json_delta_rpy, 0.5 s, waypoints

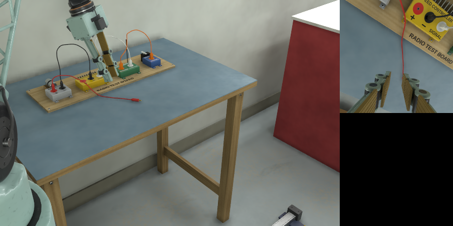R 638 534 122, 19 -27 -94, 91 42 6, 29. Camera -51 -632 783, 55 65 -53, 77 -64 0

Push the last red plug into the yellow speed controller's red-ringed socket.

{"arm": {"position": {"x": 57.0, "y": -41.4, "z": -47.6}, "rotation": {"roll": -32.2, "pitch": -11.9, "yaw": 14.6}}}
